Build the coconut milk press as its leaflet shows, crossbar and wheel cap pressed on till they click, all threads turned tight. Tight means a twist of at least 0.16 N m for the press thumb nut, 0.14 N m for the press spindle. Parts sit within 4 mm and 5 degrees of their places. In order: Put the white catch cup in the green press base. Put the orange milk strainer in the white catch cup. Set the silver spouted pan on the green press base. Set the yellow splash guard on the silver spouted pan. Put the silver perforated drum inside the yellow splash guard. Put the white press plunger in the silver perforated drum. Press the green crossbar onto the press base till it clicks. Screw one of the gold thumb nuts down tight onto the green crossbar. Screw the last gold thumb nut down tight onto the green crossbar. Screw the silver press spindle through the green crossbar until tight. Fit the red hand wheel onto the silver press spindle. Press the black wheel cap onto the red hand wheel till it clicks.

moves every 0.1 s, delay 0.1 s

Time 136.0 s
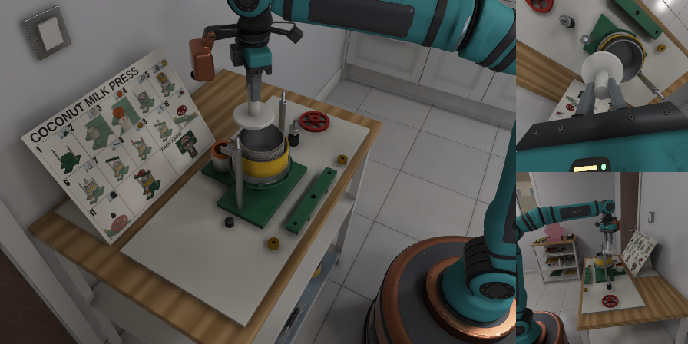C546 R499633434500600501526501404025

R509505480500502500500
hold
hold
hold
hold
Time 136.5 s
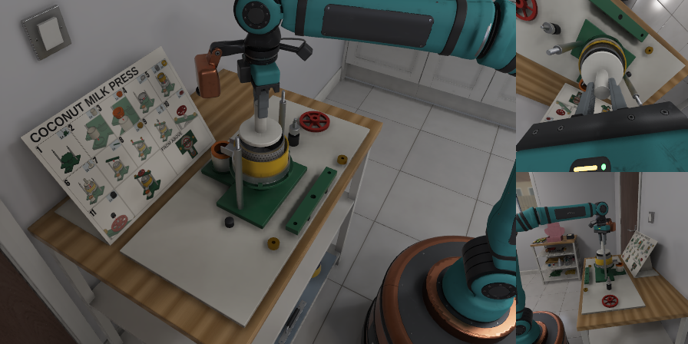C546 R502635424500600501523501403025

hold
hold
R502498501
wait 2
R503503501499500501500
R504508501
R505515502
R504520501
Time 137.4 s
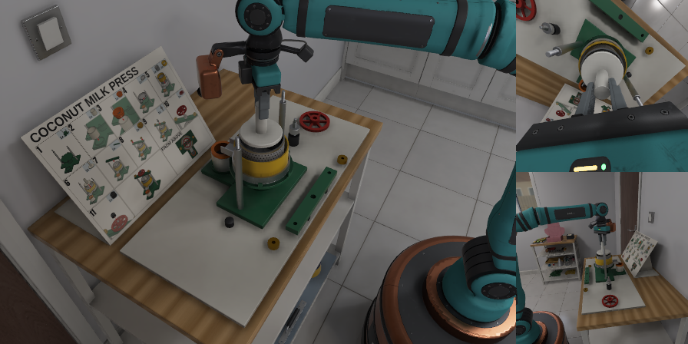C546 R503637425499600500523500403025

R502527501
R501533500
R501537500
R502536500
R502530500
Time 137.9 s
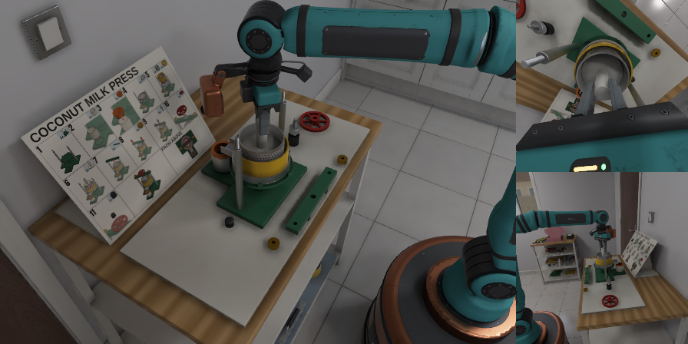C546 R503649425499600500523500403025

R502522500
R501513500
hold
R501501500
hold
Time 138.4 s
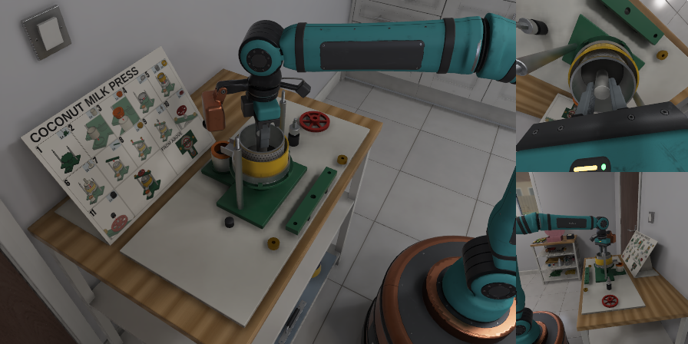C546 R503657425499600500523500403025

hold
hold
R502499500499500500521
hold
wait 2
R501497500
